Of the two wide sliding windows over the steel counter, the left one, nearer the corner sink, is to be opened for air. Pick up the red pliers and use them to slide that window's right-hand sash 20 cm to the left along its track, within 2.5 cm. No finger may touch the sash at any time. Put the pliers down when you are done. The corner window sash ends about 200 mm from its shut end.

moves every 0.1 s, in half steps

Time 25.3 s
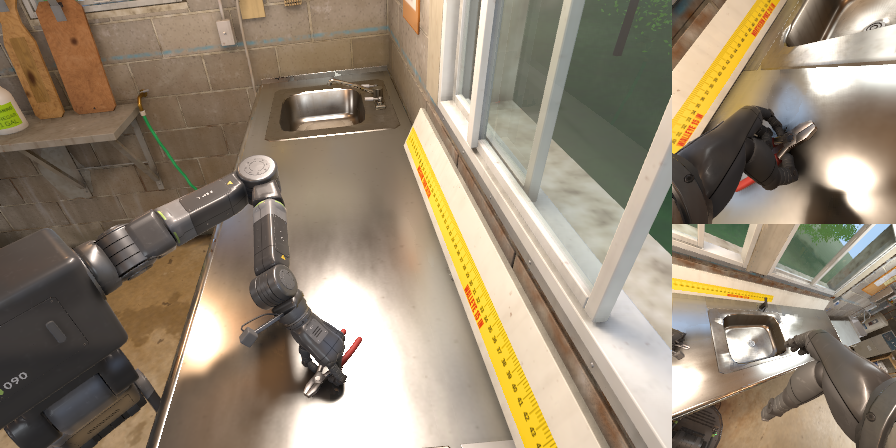C537 R399550332501600500573499432096t515488623i521606624m504606625r487607622l472604602e329558330 L476695376500600500416500555016t518475607i520433608m506455563r490457556l478458551e441629465

Lt499502500i500500499
L499496497t499503500i500499500
Lt498508500i499491499m500501504r500501504l501502502
Lt497514505i497483504m500502507l500501503
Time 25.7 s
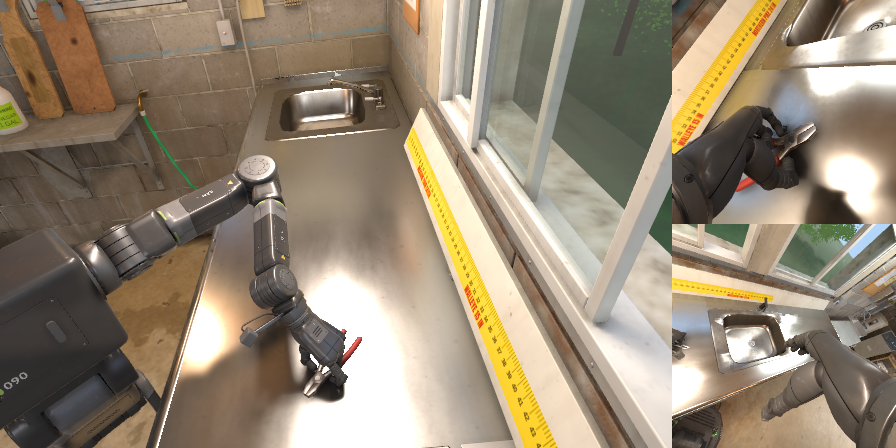C537 R399550332501600500573499432096t515488623i521606624m504606625r487607622l472604602e329558330 L476694376500600500416500555025t517481607i520427608m506456565r490458558l478459552e441629465

L498492499t498516512i496481512m500502508r500502507l501502506
L498484499t498518516i496483516m500500506r500501504l500500504
L494474501t495522512i498486513m500499504
L492462502t496524504i499487505m500499503r500500502l500500502
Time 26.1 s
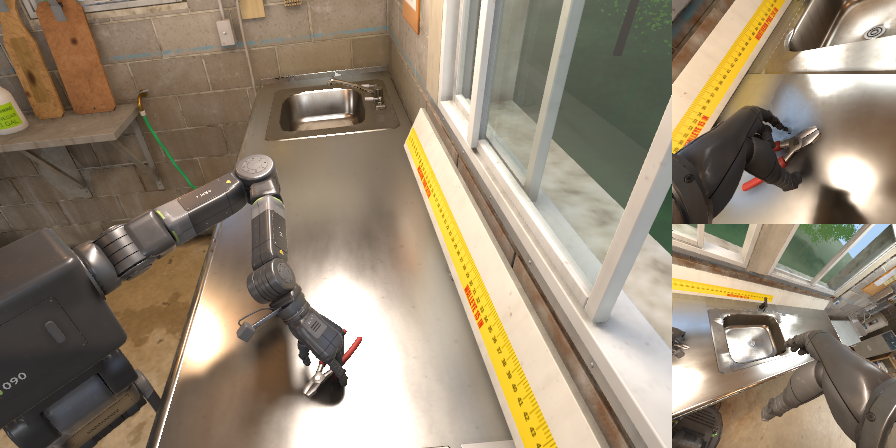C537 R399550332501600500573499432096t515488623i521606624m504606625r487607622l472604602e329558330 L475690376500600500416500555058t512503624i515404625m506457573r490459563l478460557e441629466

L484438499t502518498i500491501r500500502
L471416497t504507498i500492498r500500502
L455406496t503501500r500500502l501500501
L443404495
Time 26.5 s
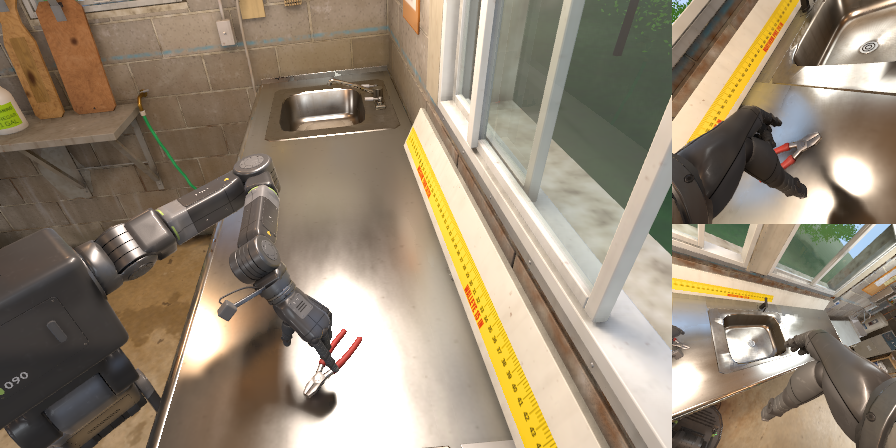C537 R400550332500600500573499432096t515488623i521606624m504606625r487607622l472604602e329558330 L469674376501600499416501555071t515513622i515397625m506456574r490459565l479460559e439629468

L441410494
L446420495l500501501
L457436495
L472456495
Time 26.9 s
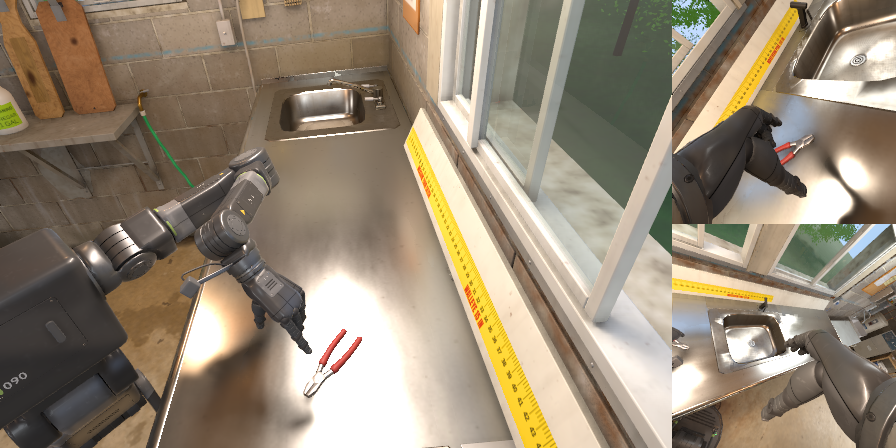C537 R399550332501600500573499432096t515488623i521606624m504606625r487607622l472604602e329558330 L459659375501600499416501555071t515513623i515397625m506456574r490459566l479461560e439624467

L485476497
hold
hold
L498498496
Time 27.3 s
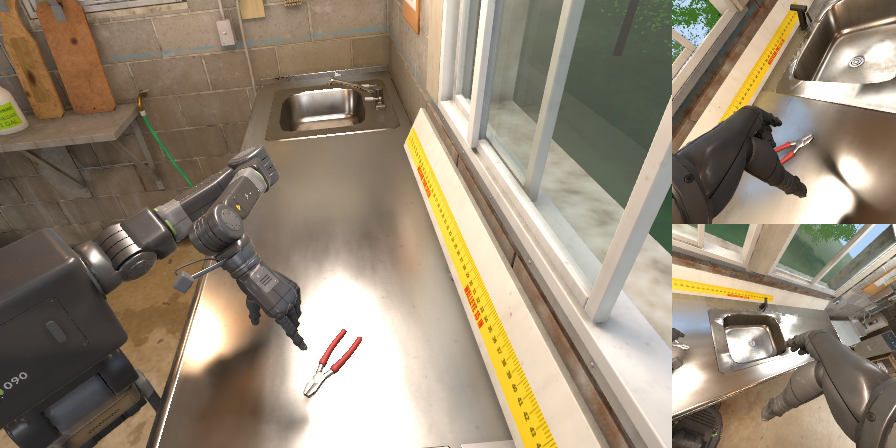C537 R399550332501600500573499432096t515488623i521606624m504606625r487607622l472604602e329558330 L458657375500600500416501555071t515513623i515397625m506456574r490459566l478461560e439622467

hold
hold
hold
hold
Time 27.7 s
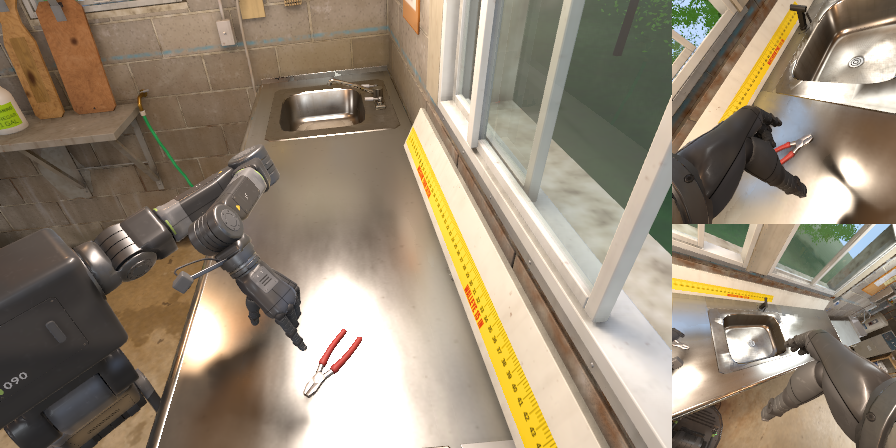C537 R399550332501600500573499432096t515488623i521606624m504606625r487607622l472604602e329558330 L458657375500600500416501555071t515513623i515397625m506456574r490459566l478461560e439622466

hold
hold
hold
hold
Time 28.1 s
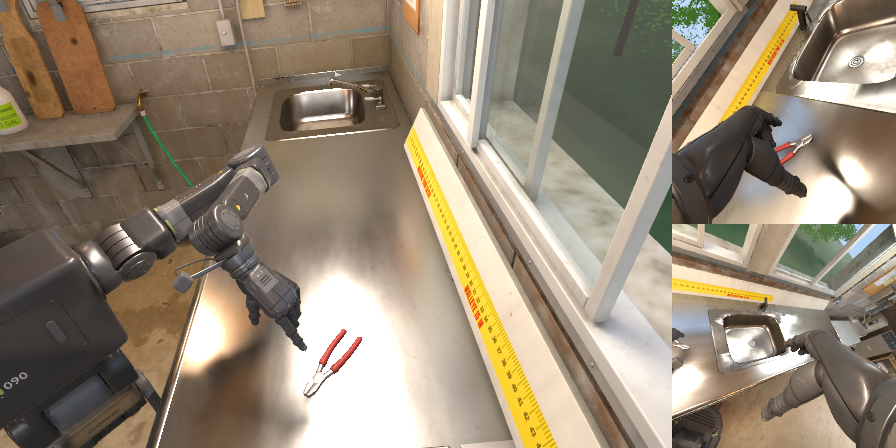C537 R399550332501600500573499432096t515488623i521606624m504606625r487607622l472604602e329558330 L458657375500600500416501555071t515513623i515397625m506456574r490459566l478461560e439622466

hold
hold
hold
hold
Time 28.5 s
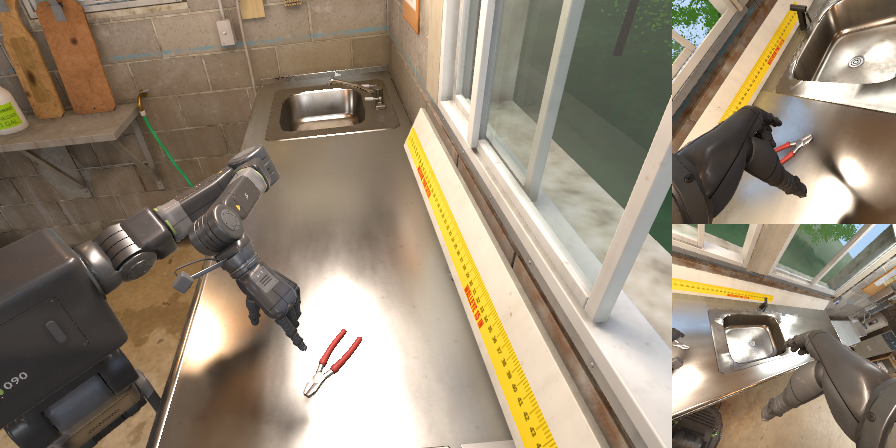C537 R399550332501600500573499432096t515488623i521606624m504606625r487607622l472604602e329558330 L458657375500600500416501555071t515513623i515397625m506456574r490459566l478461560e439622466

hold
hold
hold
hold
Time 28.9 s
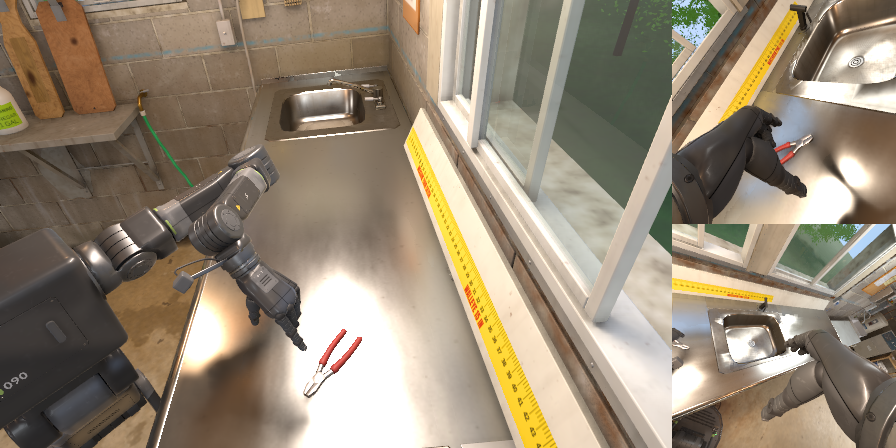C537 R399550332501600500573499432096t515488623i521606624m504606625r487607622l472604602e329558330 L458657375500600500416501555071t515513623i515397625m506456574r490459566l478461560e439622466

hold
hold
hold
hold
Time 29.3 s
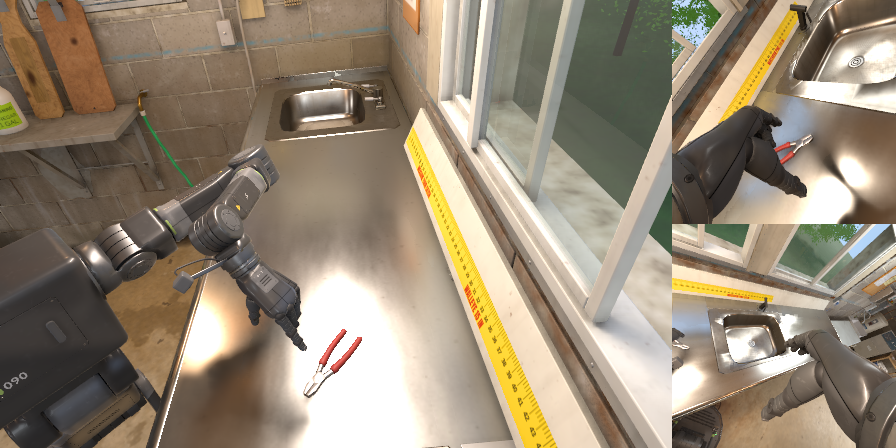C537 R399550332501600500573499432096t515488623i521606624m504606625r487607622l472604602e329558330 L458657375500600500416501555071t515513623i515397625m506456574r490459566l478461560e439622466

done
